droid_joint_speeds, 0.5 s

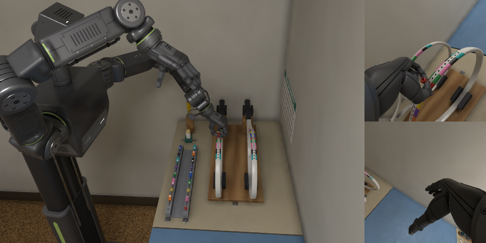R joints 161 31 -125 90 -60 76 -133, 484 -143 722, 0 0 -100, 100 0 0, 81, tips 13 -10 103, 18 89 104, 3 90 105, -11 90 102, -24 88 86. L joints 84 62 -103 112 46 -48 58, 533 242 277, 3 1 -100, -98 19 -3, 0, tips 16 -30 90, 17 -44 91, 5 -37 52, -9 -36 47, -18 -35 43. Torso joints 892. Base. Camera 683 -836 1097, -23 80 -56, 97 22 -8

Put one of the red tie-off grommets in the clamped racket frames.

[0.00, 0.00, 0.00, 0.00, 0.00, 0.00, 0.00, 0.00, 0.000, 0.000, 0.000, 0.000, 0.000, 0.000, 0.000, 0.000, 0.000, 0.000, 0.000, 0.000, 0.000, 0.000, 0.000, -0.01, 0.00, 0.00, 0.00, -0.01, 0.01, 0.01, 1.00, 0.000, 0.000, 0.000, 0.000, 0.000, 0.000, 0.000, 0.000, 0.000, 0.000, 0.000, 0.000, 0.000, 0.000, 0.000, 0.000, 0.000, 0.000, 0.000]
